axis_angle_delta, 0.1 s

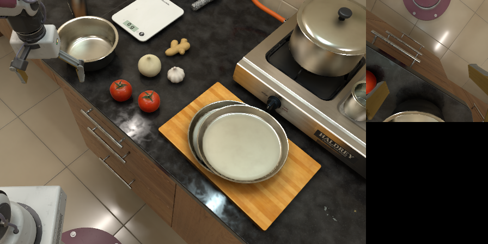R 433 -68 98, 0 -1 -100, -2 100 -1, 144. Camera -162 -362 866, 51 -7 -86, -4 -100 6

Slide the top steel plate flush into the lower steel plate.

position: -0.8 -4.4 1.2; rotation: -0.59 -0.02 0.81 6.9; gripper: 14.4
